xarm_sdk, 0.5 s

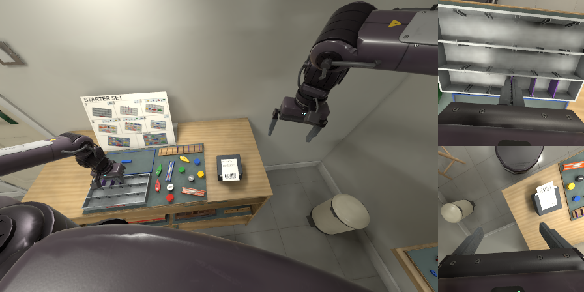R 496 -127 1187, 0 0 -100, 0 100 0, 110. L 311 547 881, 0 0 -100, -34 94 0, 1. Base. Camera 128 20 1553, 59 14 -80, 23 -97 0
right.set_servo_cartesian([496.1, -127.3, 1187.3, -179.9, -0.1, 180.0])
right.set_gripper_position(850)
left.set_servo_cartesian([311.2, 546.9, 880.7, -179.9, 0.1, -160.2])
left.set_gripper_position(10)
base.move(0.0, 0.0, 0.0)

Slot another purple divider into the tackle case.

right.set_servo_cartesian([495.7, -127.2, 1187.5, -180.0, -0.1, 180.0])
left.set_servo_cartesian([310.9, 546.7, 883.2, -179.9, -0.1, -160.2])
left.set_gripper_position(125)
